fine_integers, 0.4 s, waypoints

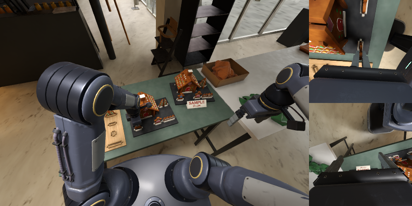R 215 -394 1119, 0 0 -100, 0 100 0, 110. L 369 59 898, 0 0 -100, -98 -21 0, 8. Base. Camera 44 -10 1537, 59 -7 -81, -12 -99 0
21451,-39432,111871,-3,-31398,-24,11000,36913,5935,89844,-24418,19764,80,760,0,0,0

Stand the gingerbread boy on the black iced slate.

21442,-39443,111870,-3,-31392,-33,11000,36986,5915,88038,-24417,19767,76,0,11,-26,1
